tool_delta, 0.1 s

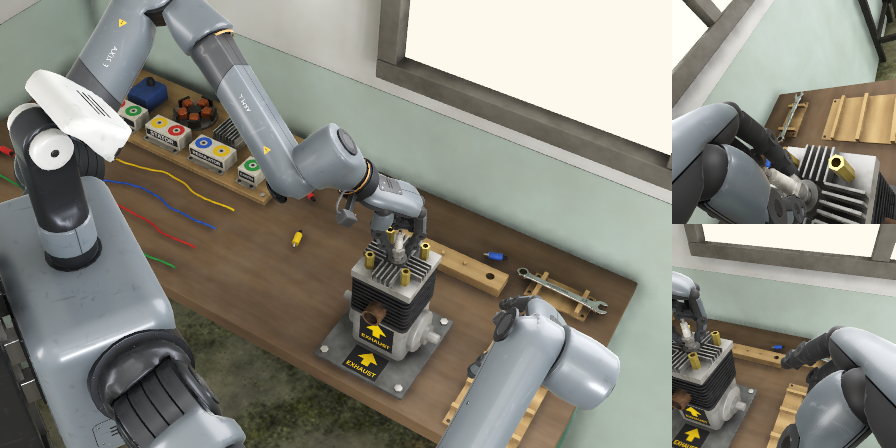R 234 940 705, -48 83 30, 54 0 84, 71, tips 16 -13 122, 29 105 124, 6 44 75, -13 40 66. L 118 995 926, 4 100 0, -97 4 -23, 6, tips 17 -31 124, 25 -61 125, 6 -45 63, -14 -43 56. Base. Camera 1219, 1 72 70, 100 -2 0

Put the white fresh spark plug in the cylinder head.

R499500500500500500499t500500500i500500500m500500500r500500500 L500499500499502534494t502485496i499514495m500500500r500500500 B500500500
